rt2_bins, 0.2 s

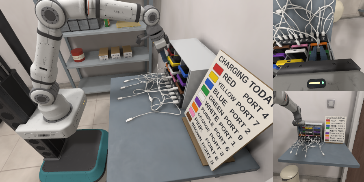R 688 106 141, 35 4 -94, -11 99 0, 11. Camera 559 -555 508, -3 75 -66, 100 0 -5

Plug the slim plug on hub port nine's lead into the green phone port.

0 128 128 128 128 128 128 195
